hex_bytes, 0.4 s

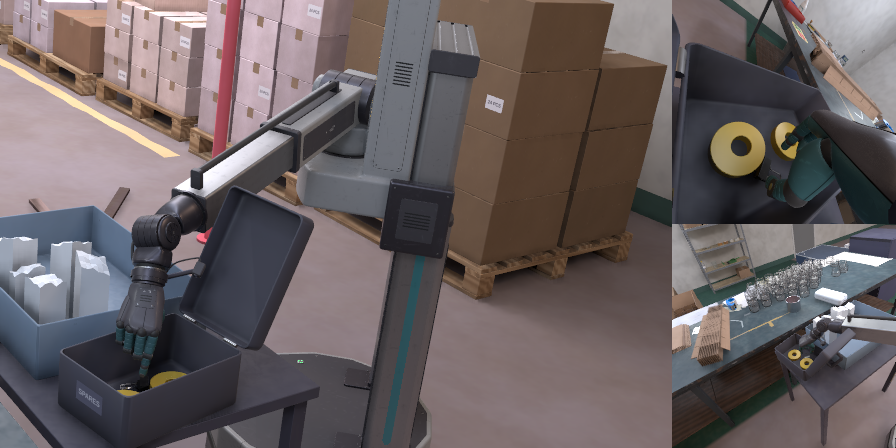R -218 901 1569, -5 100 1, 6 1 -100, 23, tips 15 18 122, 15 76 123, 6 36 87, -8 31 78, -18 32 70. Camera 963, 5 35 93, 99 -14 0

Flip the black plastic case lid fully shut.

87381E5755EBA3F9D9C05800800800800800800800800800800800800800800800
